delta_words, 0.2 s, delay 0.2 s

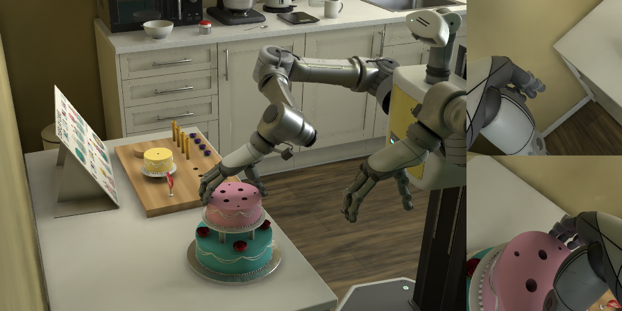R 2 765 1279, -3 100 7, -98 -2 -20, 104, tips 7 -24 127, 25 128 125, 7 130 125, -11 127 122. L 275 603 979, -1 100 0, 97 0 23, 104, tips 9 10 133, 25 -112 135, 6 -113 135, -11 -113 131. Base. Camera 947, 0 45 89, 100 1 0

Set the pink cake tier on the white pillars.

R down 6 close 1t496514505i499496502m500493501r500498501 L right 0 B500500500
